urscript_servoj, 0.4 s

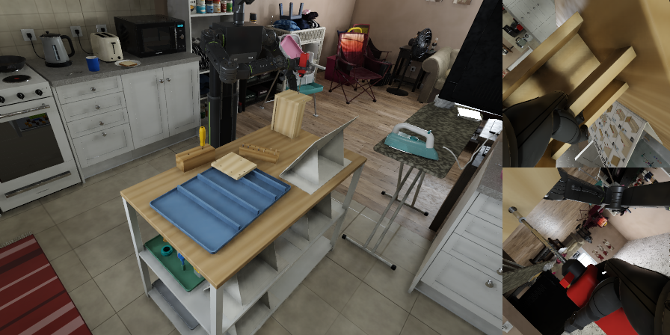R joints 72 14 -83 104 38 -13 -58, 463 226 1194, 72 69 -3, -69 72 -9, 31, tips 13 -2 106, 22 45 100, 4 38 100, -12 40 99, -24 49 90. L joints 0 48 -38 100 28 13 -84, 500 203 913, 100 1 -7, 0 99 13, 0, tips 5 -42 98, 18 -36 55, 4 -37 54, -8 -31 52, -22 -80 90. Torso joints 830. Base. Camera 1633 -1054 1646, -64 51 -57, 58 81 7
servoj([1.2593, 0.2390, -1.4537, 1.8086, 0.6717, -0.2281, -1.0196]) # right
rq_move(158) # right
set_thumb([0.013, -0.002, 0.106]) # right
set_index([0.022, 0.045, 0.100]) # right
set_middle([0.004, 0.038, 0.100]) # right
set_ring([-0.012, 0.040, 0.099]) # right
set_little([-0.024, 0.049, 0.090]) # right
servoj([0.0002, 0.8460, -0.6621, 1.7378, 0.4965, 0.2230, -1.4634]) # left
rq_move(255) # left
set_thumb([0.005, -0.042, 0.098]) # left
set_index([0.018, -0.036, 0.055]) # left
set_middle([0.004, -0.037, 0.054]) # left
set_ring([-0.008, -0.031, 0.052]) # left
set_little([-0.022, -0.080, 0.090]) # left
set_torso([0.830])
set_base([0.000, 0.000, 0.0000])

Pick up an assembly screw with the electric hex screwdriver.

servoj([1.2352, 0.2336, -1.4398, 1.8085, 0.6528, -0.2481, -1.0185]) # right
rq_move(206) # right
set_thumb([0.010, 0.023, 0.108]) # right
set_index([0.016, 0.032, 0.093]) # right
set_middle([0.005, 0.031, 0.095]) # right
set_ring([-0.009, 0.032, 0.093]) # right
set_little([-0.020, 0.042, 0.087]) # right
servoj([-0.0154, 0.8279, -0.6421, 1.7360, 0.4955, 0.2143, -1.4820]) # left
set_thumb([0.005, -0.047, 0.096]) # left
set_index([0.017, -0.035, 0.053]) # left
set_middle([0.004, -0.033, 0.053]) # left
set_ring([-0.009, -0.032, 0.048]) # left
set_little([-0.020, -0.076, 0.091]) # left
set_base([0.000, 0.000, -0.0001])
